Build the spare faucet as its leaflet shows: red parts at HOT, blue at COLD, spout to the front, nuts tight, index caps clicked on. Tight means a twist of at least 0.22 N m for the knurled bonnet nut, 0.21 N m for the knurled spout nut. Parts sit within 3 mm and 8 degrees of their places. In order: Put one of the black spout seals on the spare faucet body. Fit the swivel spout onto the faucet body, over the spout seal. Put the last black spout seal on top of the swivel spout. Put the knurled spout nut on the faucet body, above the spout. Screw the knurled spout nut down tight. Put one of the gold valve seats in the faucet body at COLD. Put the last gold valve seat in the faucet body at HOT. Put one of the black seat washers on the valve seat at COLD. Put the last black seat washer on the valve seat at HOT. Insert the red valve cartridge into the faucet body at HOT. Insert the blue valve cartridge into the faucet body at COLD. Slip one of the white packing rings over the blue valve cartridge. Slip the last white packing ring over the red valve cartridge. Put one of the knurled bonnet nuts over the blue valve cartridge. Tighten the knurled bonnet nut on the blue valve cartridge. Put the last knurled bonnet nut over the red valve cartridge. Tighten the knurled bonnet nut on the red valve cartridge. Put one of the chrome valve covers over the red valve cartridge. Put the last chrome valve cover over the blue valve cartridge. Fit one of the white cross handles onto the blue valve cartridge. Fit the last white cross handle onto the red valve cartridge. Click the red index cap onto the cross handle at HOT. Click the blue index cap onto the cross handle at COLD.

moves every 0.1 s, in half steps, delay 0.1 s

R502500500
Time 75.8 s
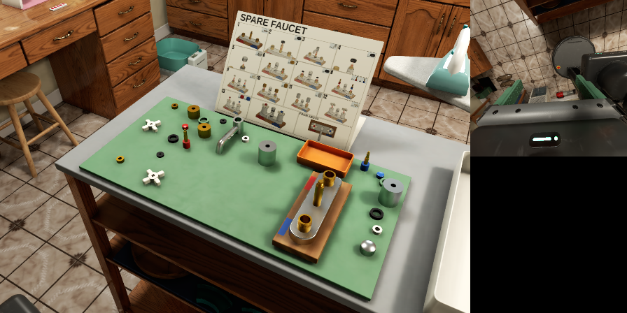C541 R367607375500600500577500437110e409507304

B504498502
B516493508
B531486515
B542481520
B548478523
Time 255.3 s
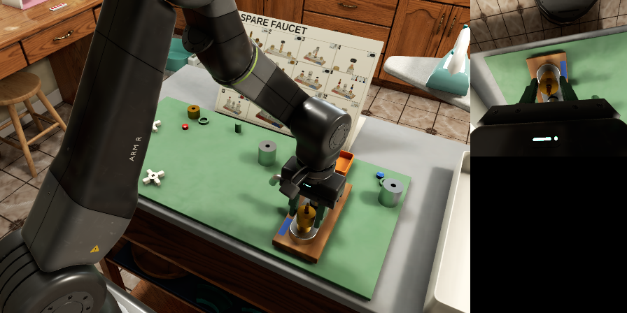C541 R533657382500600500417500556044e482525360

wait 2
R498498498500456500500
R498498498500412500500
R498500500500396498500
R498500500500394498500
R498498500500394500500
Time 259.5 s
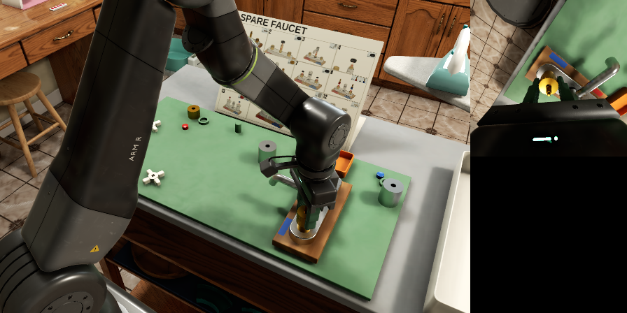C541 R533658382500600500488500599035e482525360

R498498500500602500500
R498498500500606500500
R498498500500606500500
R498498500500606500500
R498498500500606500500
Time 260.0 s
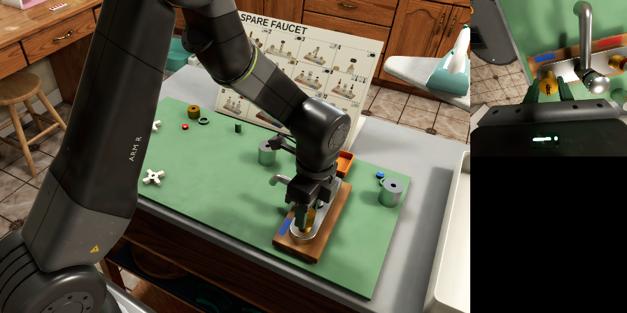C541 R533658382500600500569500573035e482525360

R498498500500606500500
R498498500500606500500
R498498500500606500500
R498498500500606500500
R498498500500606500500
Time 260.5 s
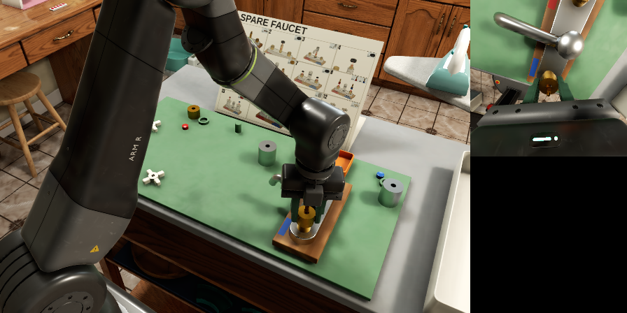C541 R533658382500600500598500482035e482525360

R498498500500606500500
R498498500500606500500
R498498500500606500500
R498498500500606500500
R498498500500608500500
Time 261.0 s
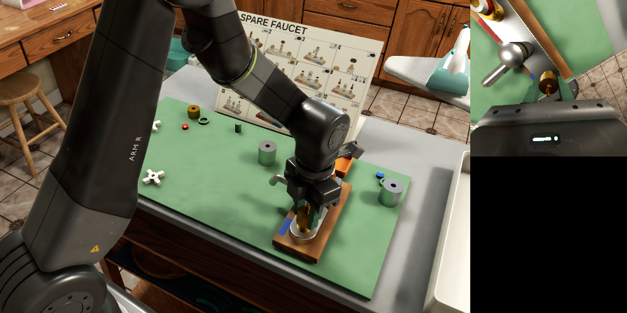C541 R533658382500600500539500408035e482525360

R498498500500608500500
R498498500500606500500
R498498500500606500500
R498498498500606500500
R498498498500606500500
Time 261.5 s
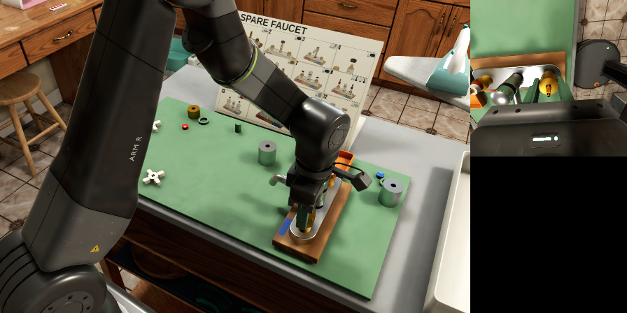C541 R533658382500600500444500417035e482525360

R498498498500606500500
R498498498500606500500
R498498498500606500500
R498498498500606500500
R498498498500606500500
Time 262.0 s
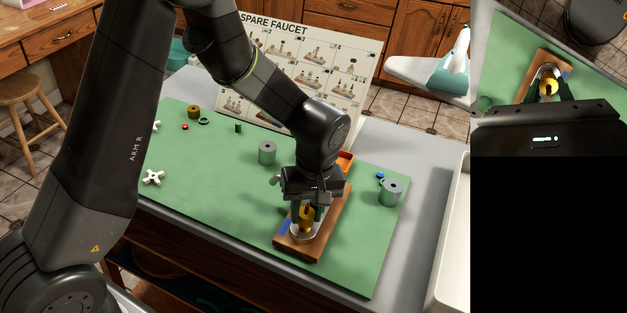C541 R533658382500600500401500512035e482525360

R498498498500600500510
R498498498500562500509
R498498498500522500500
hold
hold
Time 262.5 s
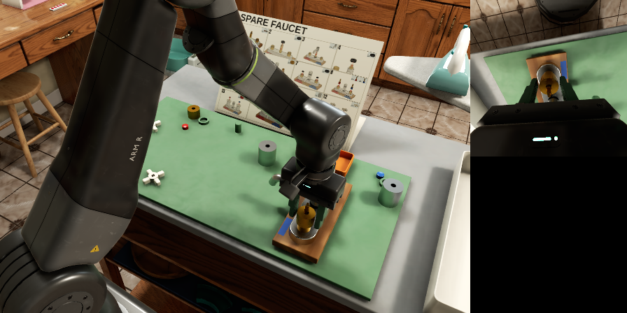C541 R533658382500600500417500556045e482525360

hold
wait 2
R498498500500454500500
R498498500500410500500
R498498500500392500500
R498498500500390500500
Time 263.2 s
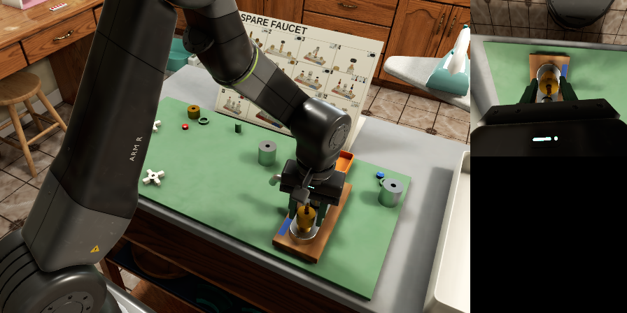C541 R534658382500600500404500526044e482525360

R498498500500390500500
R498500498500392500500
R498500498502392500500
R498498498502390500500
R498498500500390500500
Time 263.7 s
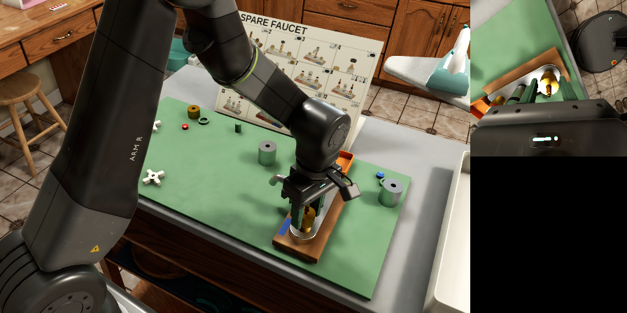C541 R534658382500600500427500431044e482525360

R496498499500390500500
R498498500500392500500
R498498498500392500500
R498500498500390500500
R498500498500390500500
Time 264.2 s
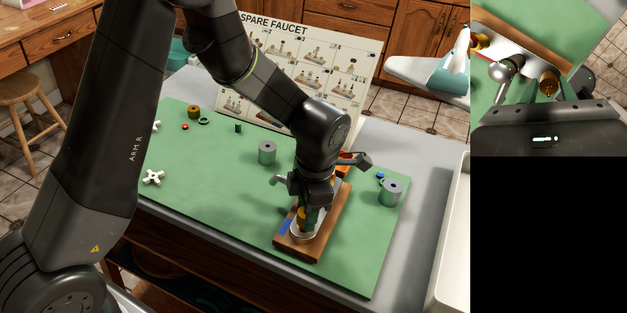C541 R533658382500600500531500405044e482525360

R498498500500392500500
R498498500500392500500
R498498500500390500500
R498498498500390500500
R498498498502390500500
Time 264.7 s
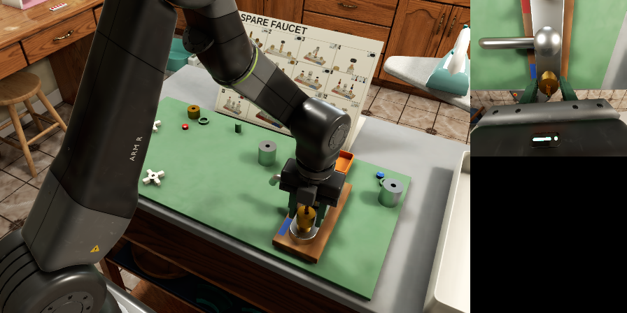C541 R533658382500600500594500467044e482525360

R498498500502390500500
R498498500500392498500
R498498500500392498500
R498498498500390500500
R498500498500390500500
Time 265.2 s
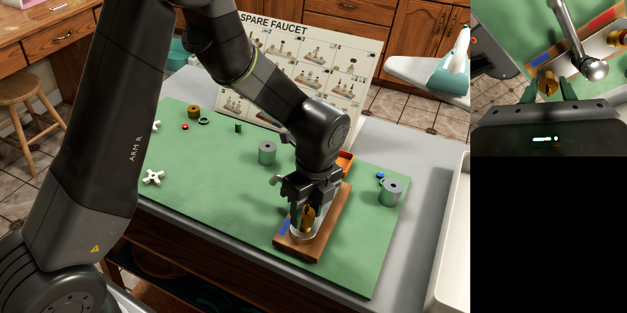C541 R533658382500600500577500563044e482525360

R498500500500392500500
R498498500500392500500
R498498500500390500500
R498498498500398500500
R498498498500436500500
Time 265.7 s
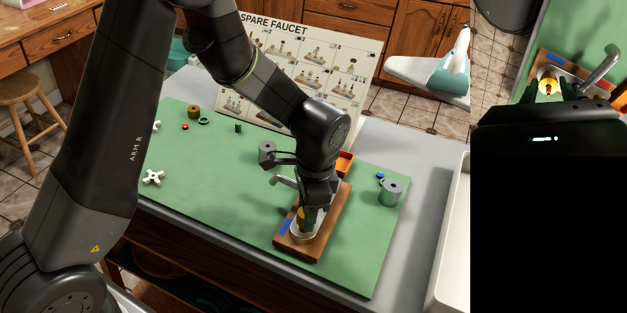C541 R533658382500600500486500599044e482525360

hold
hold
R498500500502500500460
R498500500502500500460
R498498500500500500460
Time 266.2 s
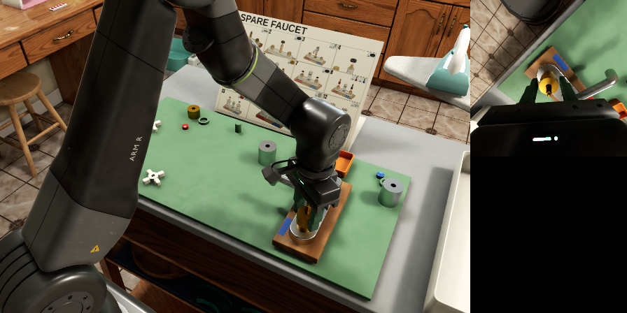C541 R533658382500600500459500591044e482525360

hold
R498498500500500498460
hold
R498498498500508500500
R498498498500546500500
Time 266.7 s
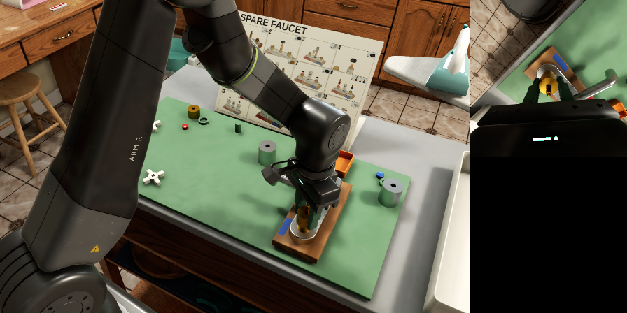C541 R534658382500600500459500591035e482525360

R498498498500586500500
R498498500500604500500
R498498500500608500500
R498498500500610500500
R498498500500610500500
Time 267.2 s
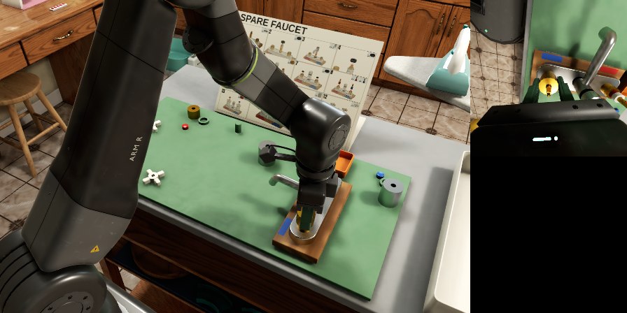C541 R534658382500600500540500592035e482525360

R498498500500608500500
R498498500500608500500
R498498500500608500500
R498498500500610500500
R498498500500610500500
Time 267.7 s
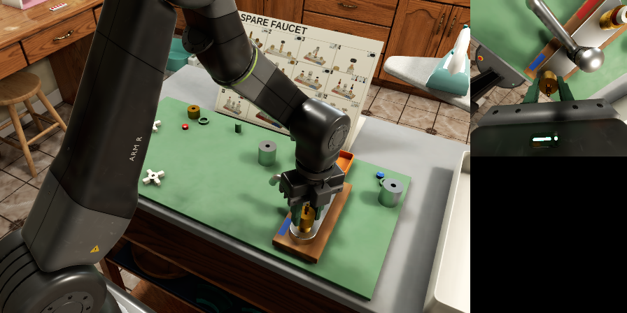C541 R533658382500600500597500524035e482525360

R498498500500608500500
R498498500500608500500
R498498500500610500500
R498498500500610500500
R498498500500608500500
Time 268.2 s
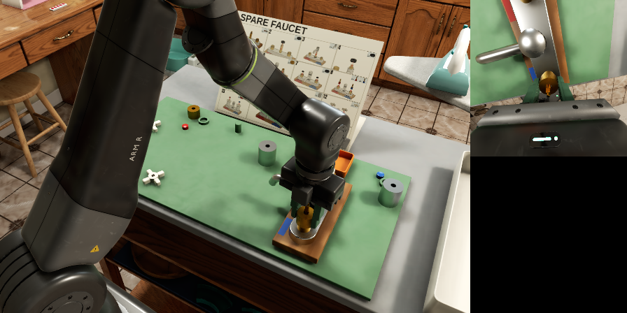C541 R533658382500600500571500430035e482525360

R498498500500608500500
R498498500500610500500
R498498500500610500500
R498498498500608500500
R498498498500608500500
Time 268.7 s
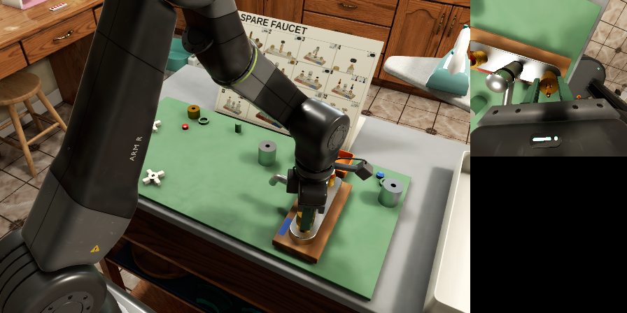C541 R533658382500600500478500403035e482525360

R498498498500610500500
R498498500500612500500
R498498500500604500500
R498498500500570500500
R498498498500536500500
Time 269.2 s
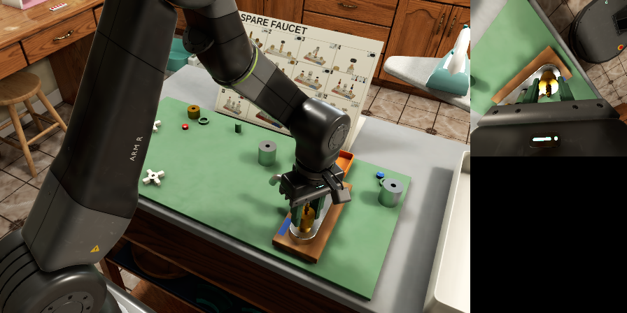C541 R533658382500600500406500465036e482525360

R498500498500516500500
R498500500500508500500
R498500500500504500500
hold
hold
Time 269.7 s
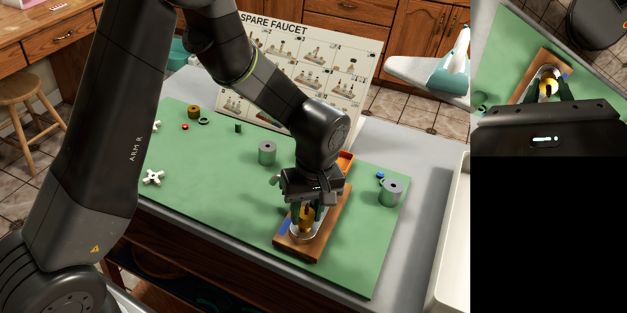C541 R533658382500600500402500482035e482525360

R498500500500502500510
R498500500500500500509
R498500500500500500500
hold
R498498498
hold
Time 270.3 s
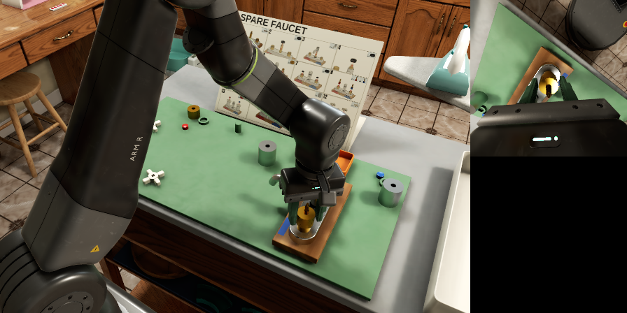C541 R533658382500600500401500483044e482526360

hold
hold
R498498500500500500460
R498498500500500500460
R498500500500500500490
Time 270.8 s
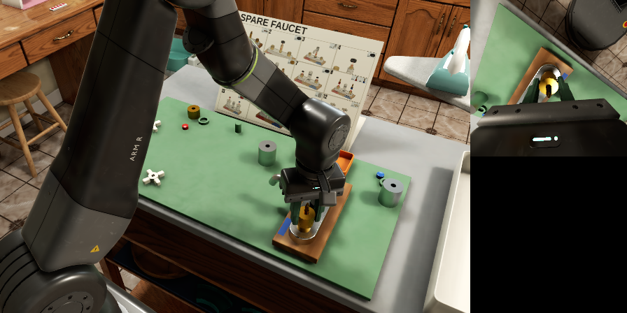C541 R533658382500600500401500483035e482525360

R498500500500500500490
R498498500500514500490
R498498500500538500500
R498498500500544500500
R498500498500532500500
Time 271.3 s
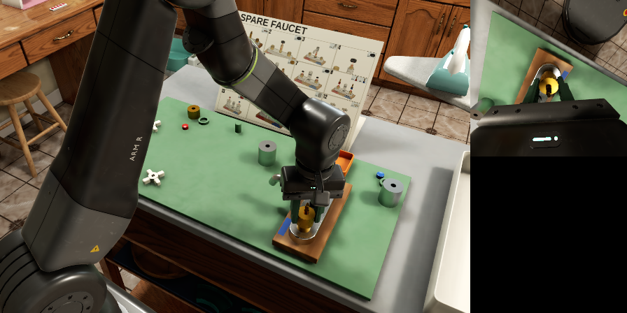C541 R533658382500600500400500499035e482525360

R498500498500520500500
R498500498500512500500
R498498500500508500500
hold
hold
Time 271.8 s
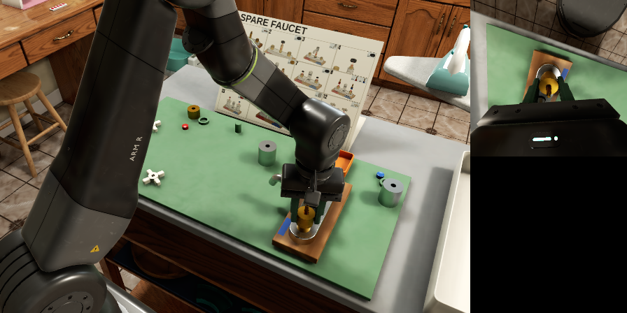C541 R533658382500600500401500512036e482525360

R498498500500502500510
R498498498500502500509
hold
hold
R498500500
hold
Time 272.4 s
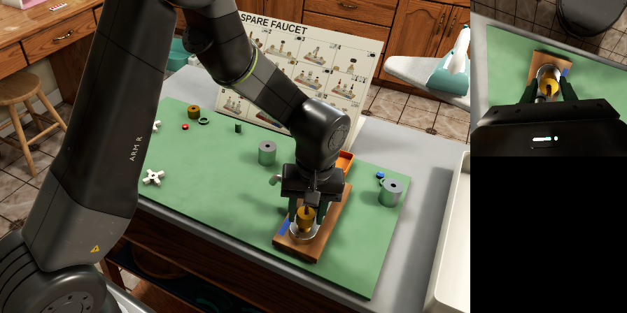C541 R533658382500600500401500513044e482525360

hold
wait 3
R498472498
R498444502
R490426511
R480428527500498500500
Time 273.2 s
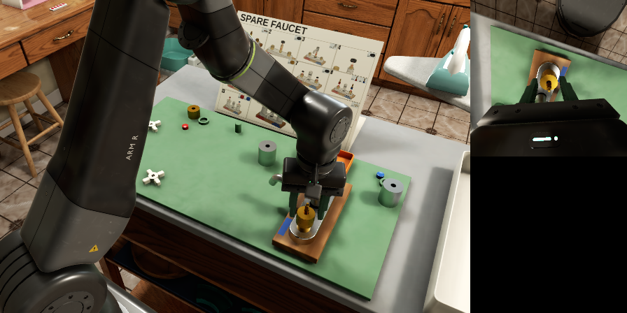C541 R533651382500600500401500513044e477521356

R466452556500492500500
R452480580500486500500
R447498589500482500500
R445504589500478500504
R445508589500476500500
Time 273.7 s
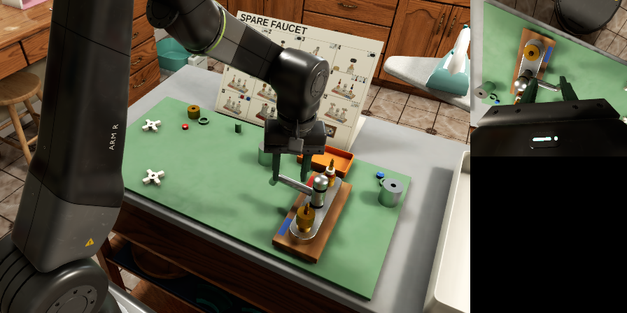C541 R524642398500600500400500504044e469520360

R445510589502476500500
R445512587502476500500
R447514587502478502500
R447514587500478502500
R447514587500476500500
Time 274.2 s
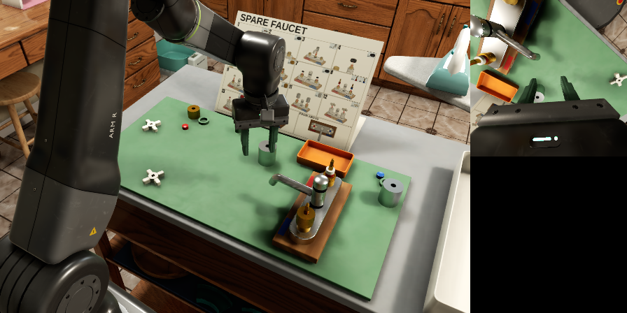C541 R508646425500600500402500480048e463526375

R445516587502476500500
R445516587502476500500
R447516587502478500500
R447518587502478500500
R447518587500476500500
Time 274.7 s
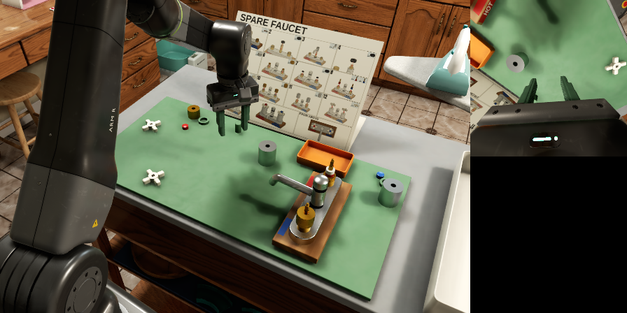C541 R495650447500600500408500461048e458532387

R447520587500476500500
R447520585502476500500
R449520586502478500500
R449522586502478500500
R449524586502476502500
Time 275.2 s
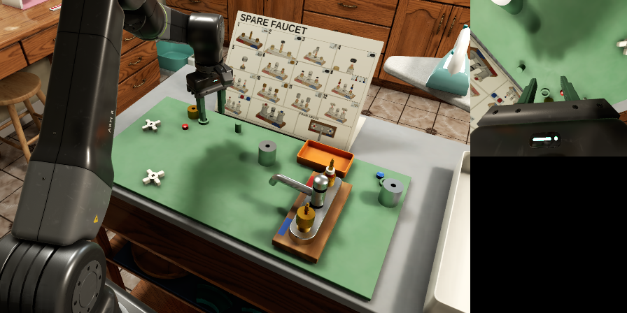C541 R481656472500600499419500442048e451545401

R450524584502476502500
R452526578500478500500
R463526559500484500500
R474524541502490500500
R489514519
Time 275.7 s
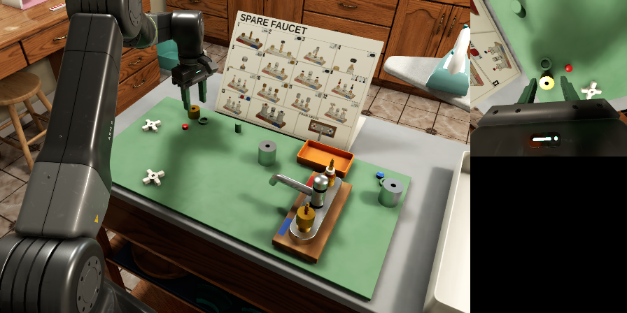C541 R469663493500600499432499427048e445562415

R497508504
R500502498
hold
hold
hold
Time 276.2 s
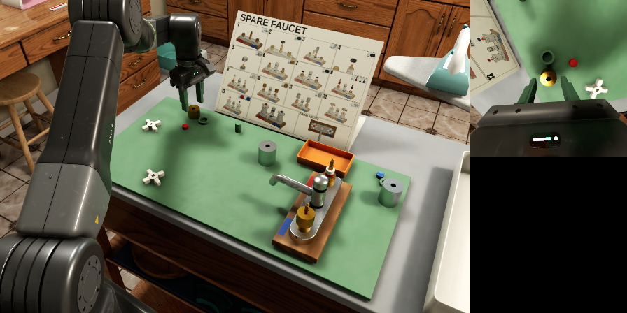C541 R467666496500600500433500426048e444565416

hold
hold
R503496496
hold
R503498496
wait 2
R500514498
R500530498
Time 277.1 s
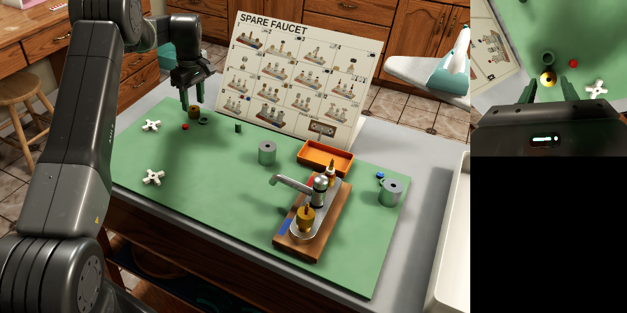C541 R468666496500600500433500426048e444565416

R501532496
R501522496
R500512498
R500508498
hold
